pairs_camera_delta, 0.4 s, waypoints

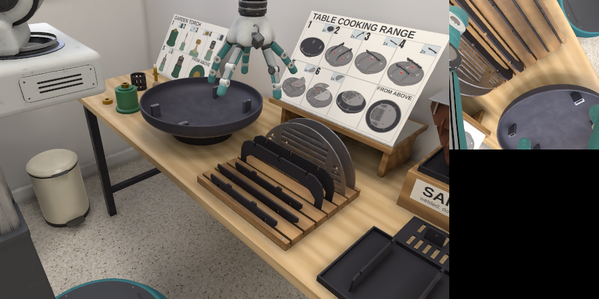R 57 -159 796, -1 85 53, -63 -41 65, 158, tips 0 -90 147, 112 -36 129, 53 73 147, -53 73 147, -112 -36 129. Base. Camera 568, 1 -85 -53

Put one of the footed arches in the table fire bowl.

position x=+2 y=+2 z=+2 rotation rx=-0.1 ry=+2.5 rz=+0.7 thumb thumb_x=+0 thumb_y=+0 thumb_z=+0 index index_x=+0 index_y=+0 index_z=+0 little little_x=+0 little_y=+0 little_z=+0 | base forward=+0 left=+0 turn_left=+0.0
